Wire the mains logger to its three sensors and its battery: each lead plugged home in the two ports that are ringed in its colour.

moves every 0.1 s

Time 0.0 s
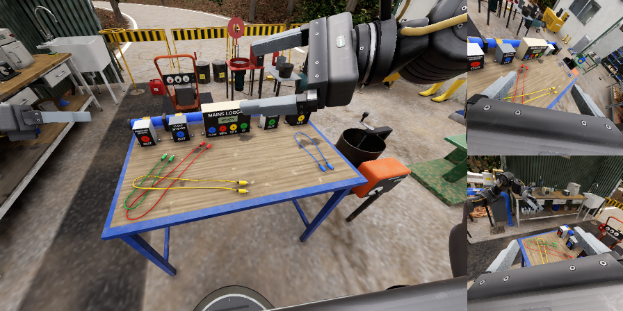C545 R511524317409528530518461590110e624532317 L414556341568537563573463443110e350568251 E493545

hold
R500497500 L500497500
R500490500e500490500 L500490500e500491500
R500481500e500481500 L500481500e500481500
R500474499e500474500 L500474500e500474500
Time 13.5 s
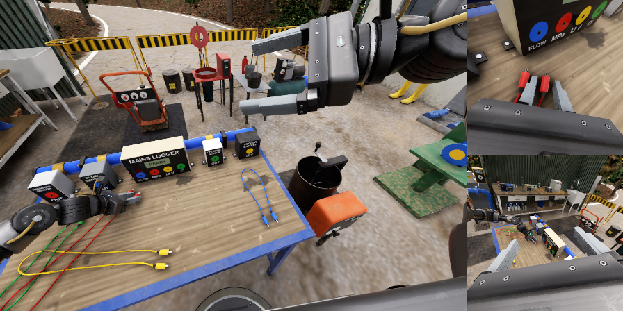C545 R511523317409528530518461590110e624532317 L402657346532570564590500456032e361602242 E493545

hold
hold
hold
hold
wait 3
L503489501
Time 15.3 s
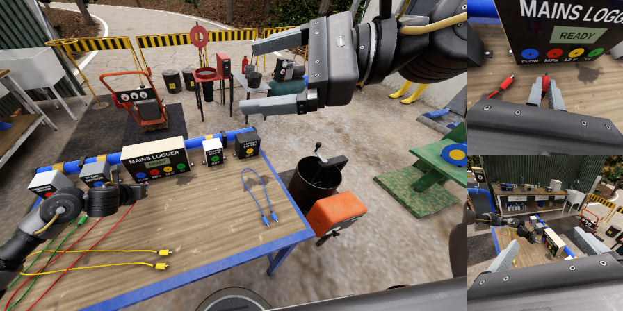C545 R511523317409528530518461590110e624532317 L415644351498570571600500503013e371610256 E493545

L515500511500481501500
L514501512500482501500
L511503513500485500500
L507505513499490500500
L503505512499495500500
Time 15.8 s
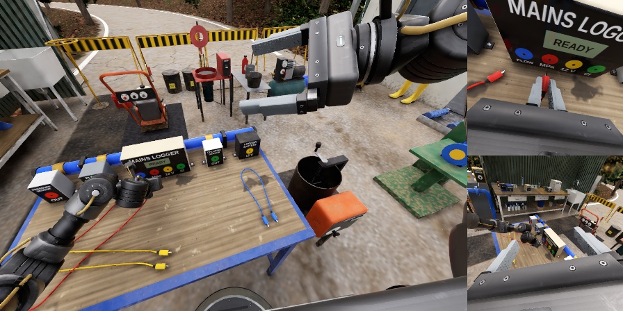C545 R511523317409528530518461590110e624532317 L420645357480570569596500529013e386617269 E493545

L500504508
hold
L500501501
hold
hold
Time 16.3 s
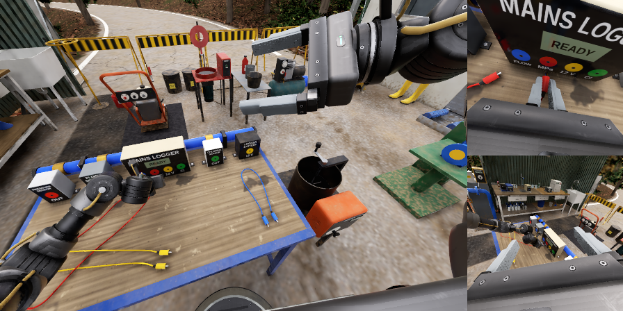C545 R511523317409528530518461590110e624532317 L421646359479570568595500530013e386616271 E493545

hold
hold
L499499502
L497499505
L496499508501500500500
L496499509
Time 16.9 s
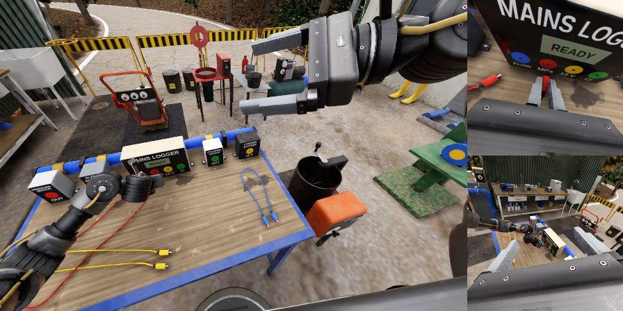C545 R511523317409528530518461590110e624532317 L420646361479570568595500530013e385614272 E493545

L497499509
L497499509
L497499510
L497499510
L497500509
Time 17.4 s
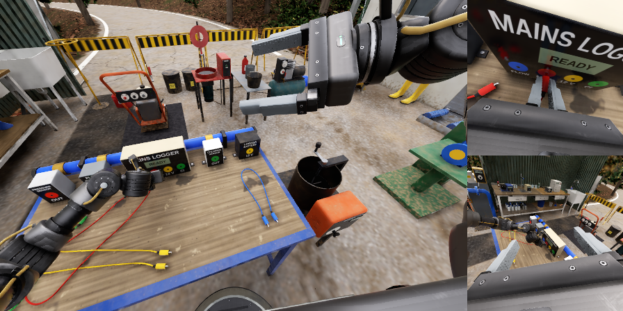C545 R511523317409528530518461590110e624532317 L418646365479570568595500530014e383611274 E493545

L497500509
L497500509
L497500509
L497500508
hold
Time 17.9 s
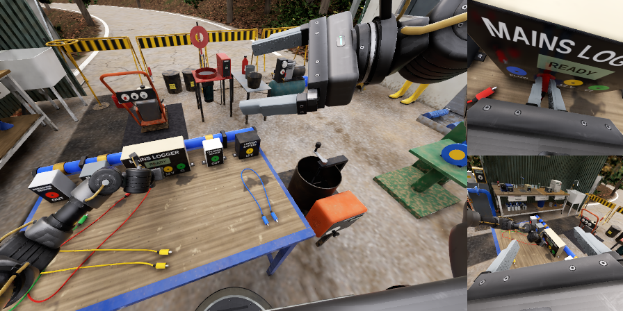C545 R511523317409528530518461590110e624532318 L418646368479570568596500529013e383610276 E493545

hold
hold
L499500503
L500500500
L500500498
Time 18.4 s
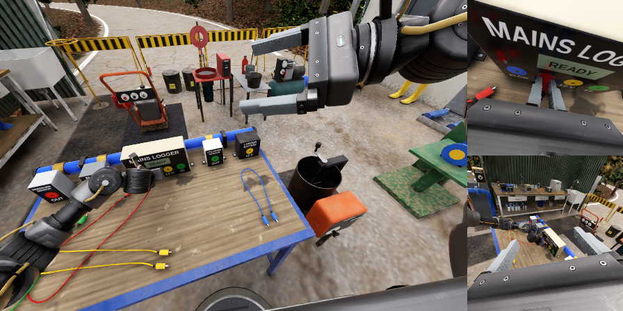C545 R511523317409528530518461590110e624532317 L418646367479570568595500530013e383610275 E493545

L501500497
hold
hold
L500499499500500500500
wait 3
L500500499
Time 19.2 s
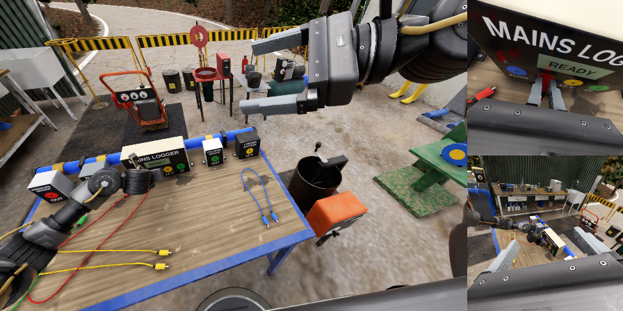C545 R511523317409528530518461590110e624532317 L418646367479570569596500530013e382610274 E493545

hold
hold
hold
L500500500500500500500
hold
hold
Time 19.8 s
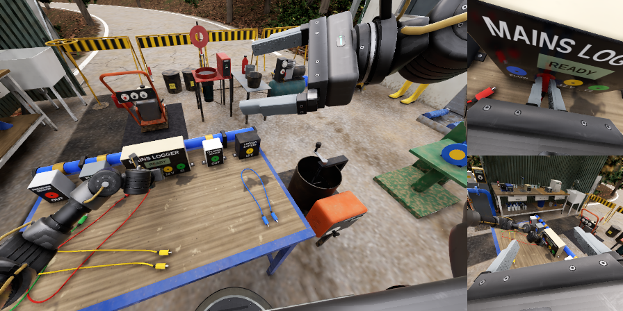C545 R511523317409528530518461590110e624532317 L418646367479569569596500530013e382609275 E493545

hold
hold
L500500500500500500520
hold
hold
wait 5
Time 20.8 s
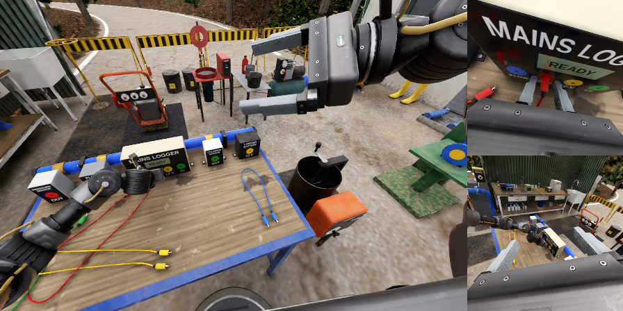C545 R511523317409528530518461590110e624532317 L418646367479569569596500530033e382609275 E493545

L501491489499501501496
L498484480499503501500
L482484474498508503500
L462491475497513505500
L448499477497515505500
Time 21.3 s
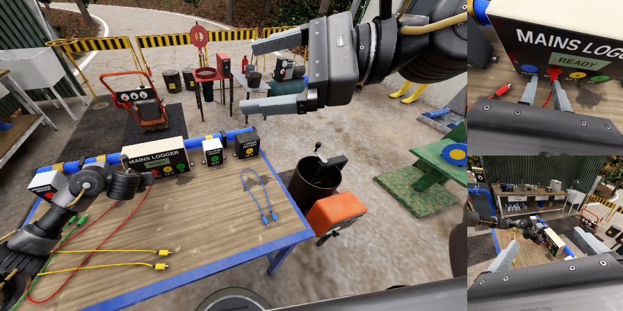C545 R511523317409528530518461590110e624532317 L412641359483570569598504521029e377609269 E493545

L444504478497514504500
L445506477497512503500
L447505475497510502500
L448504472498509501500
L450502470498508500500
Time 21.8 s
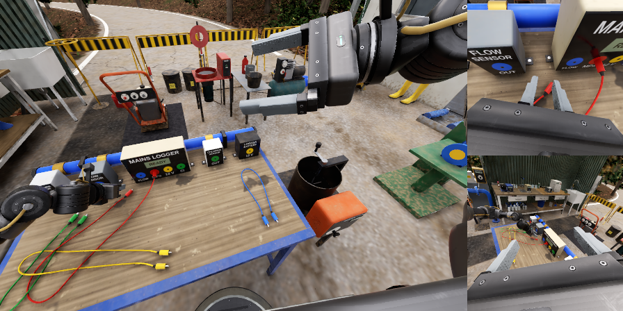C545 R511523317409528530518461590110e624532317 L386644348493573568600509501029e358595246 E493545

L451502466499507499500
L453501463499506498500
L456500460500505498500
L458498457500504498500
L463497455501504497500
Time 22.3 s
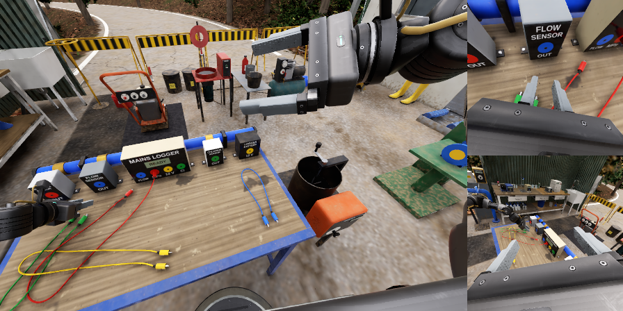C545 R511523317409528530518461590110e624532317 L364644330501574567599506491029e348573225 E493545

L466497454502504496500
L472498456503504496500
L478498462503503497500
L485501473503502497500
L490503483503501498500
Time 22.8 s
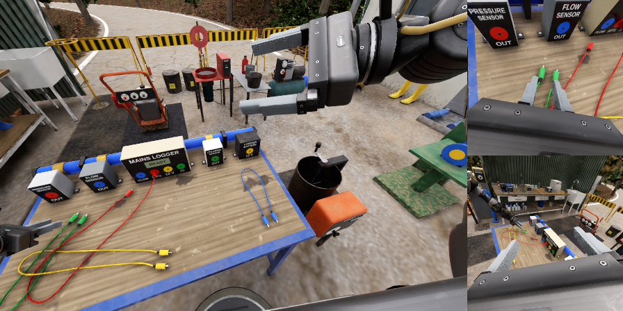C545 R511523317409528530518461590110e624532317 L351643311509571570599501486029e346545221 E493545

L495505493
L498503498
hold
hold
hold
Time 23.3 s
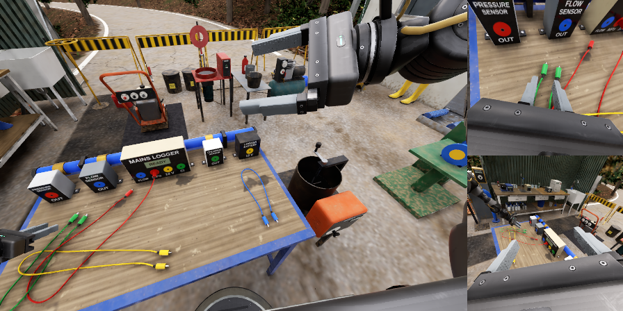C545 R511523317409528530518461590110e624532317 L350644309510570571599501485029e346545221 E493545

L500505506
L501511512500501499500
L502518520500502499500
L502521524500503499500
L502521523
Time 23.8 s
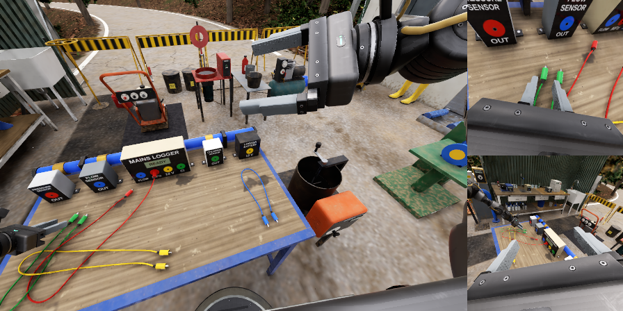C545 R511523317409528530518461590110e624532317 L350650315512570570599500483029e346559220 E493545

L503518520500501500500
L503513515
L502509510
L501505505
L501503502
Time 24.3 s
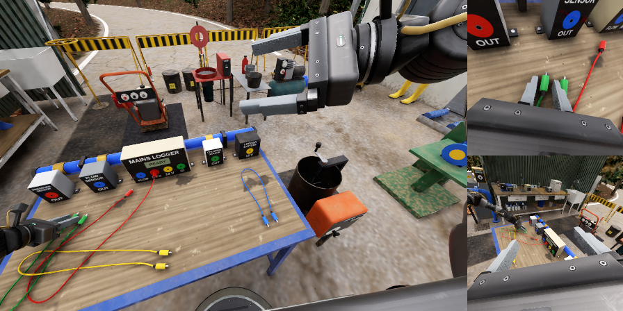C545 R511523317409528530518461590110e624532317 L351657322513570570598500482029e348572221 E493545

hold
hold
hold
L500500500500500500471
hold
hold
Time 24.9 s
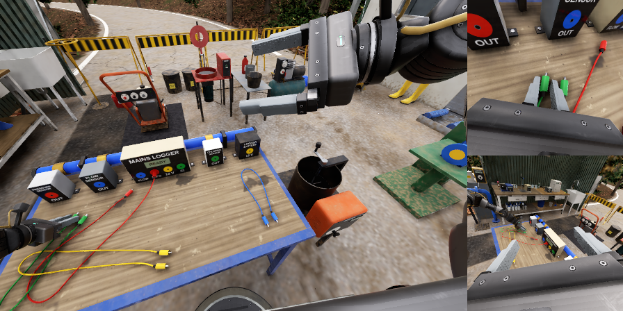C545 R511523317409528530518461590110e624532317 L351657322513570570598500482015e348573221 E493545

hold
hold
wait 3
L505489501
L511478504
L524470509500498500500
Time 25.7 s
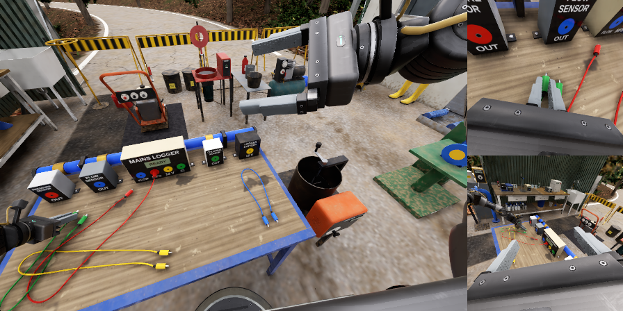C545 R511523317409528530518461590110e625532317 L354652323513570570598500482013e347570221 E493545

L537471514500496500500
L546475518500494500500
L550480521500494500500
L551486521500493500500
L552489521500493500500
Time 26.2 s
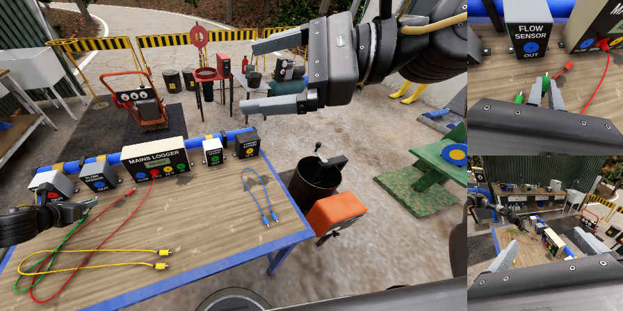C545 R511523317409528530518461590110e624532317 L376642332505570571600500493013e348575225 E493545

L552491521500492500500
L553492522500492500500
L552494523500492500500
L552496523500492500500
L552497523500492500500
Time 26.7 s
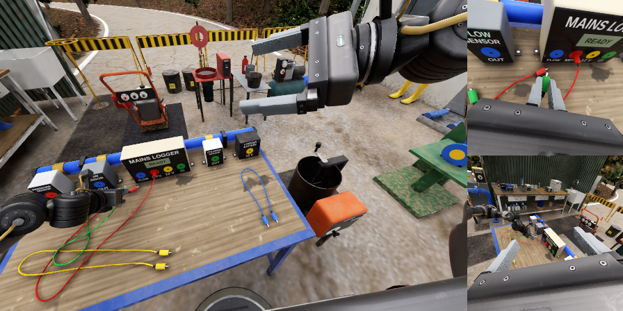C545 R511523317409528530518461590110e624532317 L401639343496570572600500506013e358595244 E493545

L553498523500492500500
L552500524500492500500e543518570
L551501524500492500500e545502575
L545501522500493500500e539484572
L540502519500494500500e531462570
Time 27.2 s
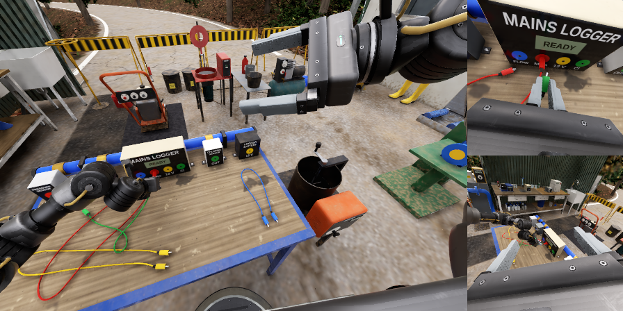C545 R511523317409528530518461590110e624532317 L425639353487569571598500518013e377601276 E493545

L536504518499494500500e530447569
L537506520499494500500e540443567
L541508524499493500500e552452562
L539510525499494500500e553466547
L533512524499495500500e547477533
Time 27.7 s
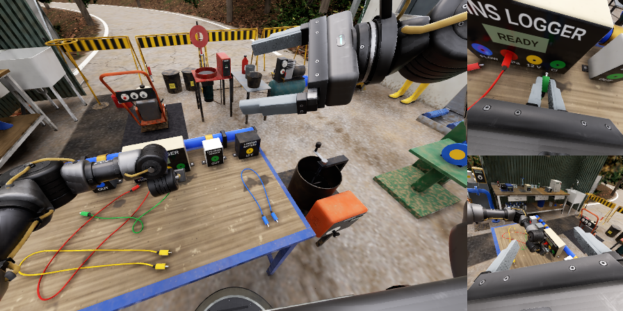C545 R511523317409528530518461590110e624532317 L444642364480570569596500528013e396579306 E493545

L520512518500497500500e530486518
L510510513e516493508
L503506507
L501503503
hold
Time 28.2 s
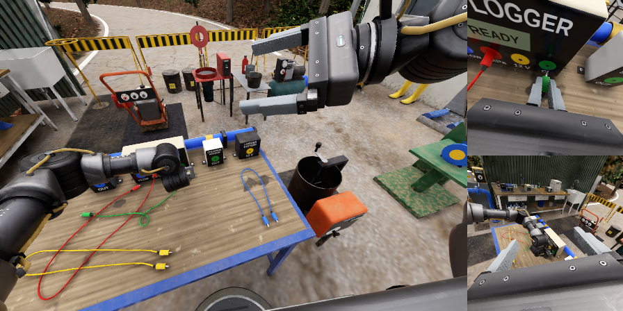C545 R511523317409528530518461590110e624532317 L448646369479569569596500529013e405576311 E493545

hold
hold
hold
L499500502
L498501505500499500500
L497501508
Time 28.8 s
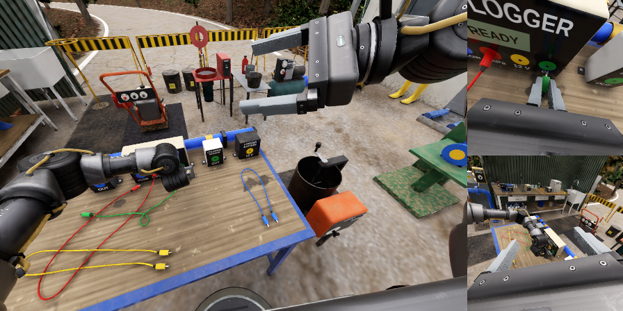C545 R511523317409528530518461590110e624532317 L447646370479570569595500530013e404576311 E493545

L497500509
L496499510
L496499510
L497500510
L497500510500500500500
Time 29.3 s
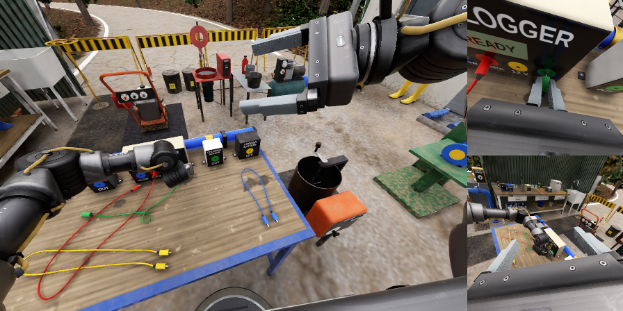C545 R511523317409528530518461590110e624532317 L446646374479570568595500530013e404575311 E493545

L496500512
L495500514
hold
hold
hold
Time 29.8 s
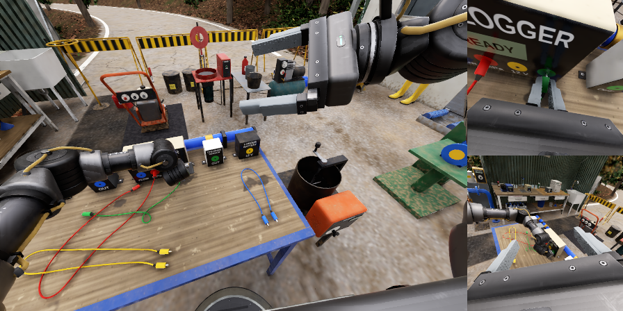C545 R511523317409528530518461590110e624532318 L446647375479572567596500529013e404574312 E493545

L495498513
hold
L496498510
L498498503
L499497500
L500498500
